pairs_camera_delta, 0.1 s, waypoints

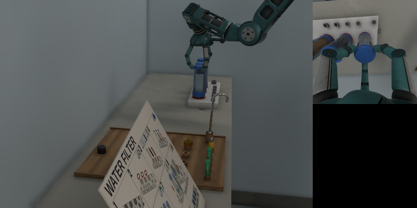R 190 -163 1731, -1 95 31, -69 22 -69, 51, tips 0 -34 152, 29 17 152, -29 17 152. Base. Camera 554, 1 -95 -31

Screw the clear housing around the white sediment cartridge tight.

position x=+0 y=-1 z=-1 rotation rx=+0.3 ry=-23.3 rz=-7.7 grip=+5 thumb thumb_x=+0 thumb_y=-2 thumb_z=+0 index index_x=+2 index_y=+2 index_z=+0 middle middle_x=-2 middle_y=+1 middle_z=+0 | base forward=+0 left=+0 turn_left=+0.0
